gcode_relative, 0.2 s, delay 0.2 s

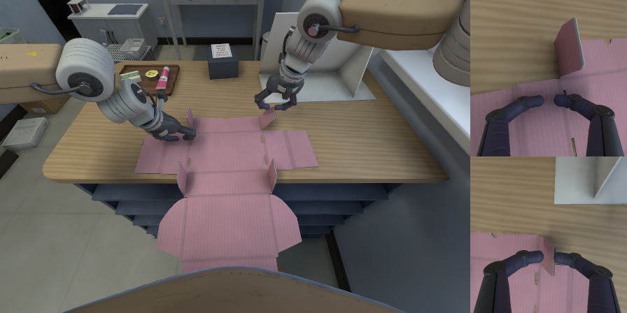R 559 -112 918, 27 14 -95, 4 -99 -13, 14, tips 0 -15 130, 0 15 129. L 480 165 866, 37 -20 -90, -7 -98 19, 14, tips 0 16 129, 0 -15 130. Base. Head 0 54. Camera 99 1 1310, 58 0 -82, 0 -100 0

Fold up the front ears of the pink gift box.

T1 G91 G1 X0.1 Y14.9 Z4.1 A0.4 B0.2 C-0.2 S3.4
T1 M100 (index) 0.0 -0.8 0.9
T2 G91 G1 X0.0 Y0.0 Z0.0 A0.0 B0.0 C0.0 S14.1
